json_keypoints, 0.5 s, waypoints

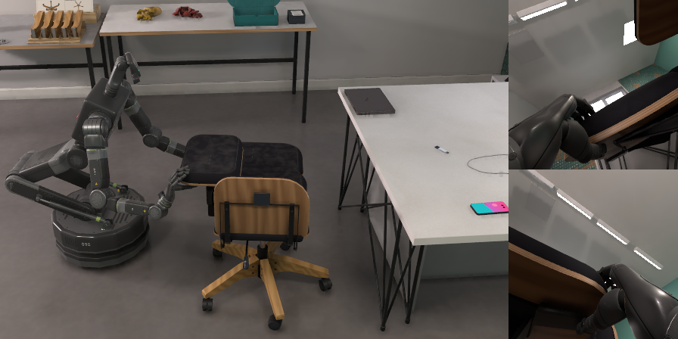R 611 -424 754, 92 23 31, -30 -7 95, 82, tips 14 -2 126, 21 98 126, 4 92 125, -13 90 121, -28 92 108. L 741 212 529, 98 -17 -8, -8 2 -100, 51, tips 15 -13 125, 21 -80 125, 4 -80 125, -13 -78 121, -27 -77 109. Base. Camera 1055 -2649 2197, -6 85 -53, 100 7 1
{"right": {"points": [499.6, -450.9, 717.1, 625.6, -419.9, 705.6, 595.4, -427.4, 802.3], "thumb": [14.3, -1.8, 125.5], "index": [20.9, 98.0, 125.5], "middle": [3.9, 91.7, 125.5], "ring": [-12.5, 90.1, 121.4], "little": [-27.6, 91.8, 108.3]}, "left": {"points": [623.4, 233.3, 538.1, 738.5, 213.1, 493.0, 744.0, 211.9, 564.3], "thumb": [15.2, -13.4, 124.6], "index": [20.6, -79.9, 125.3], "middle": [3.6, -80.0, 125.2], "ring": [-12.9, -78.1, 121.4], "little": [-27.3, -76.7, 109.0]}, "base": [0.0, 0.0, 0.000]}

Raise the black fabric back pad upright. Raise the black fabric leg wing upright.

{"right": {"points": [517.8, -449.6, 778.7, 634.1, -419.6, 735.2, 635.5, -426.2, 822.4], "thumb": [15.7, 17.2, 127.0], "index": [21.0, 86.4, 127.3], "middle": [4.1, 79.6, 124.2], "ring": [-12.6, 89.9, 121.4], "little": [-27.6, 91.7, 108.7]}, "left": {"points": [623.9, 220.3, 610.8, 739.1, 210.3, 568.0, 744.0, 194.9, 622.2], "thumb": [16.0, -38.2, 119.6], "index": [20.7, -68.9, 123.9], "middle": [4.5, -75.2, 124.3], "ring": [-12.7, -72.9, 120.8], "little": [-27.3, -76.5, 109.0]}}
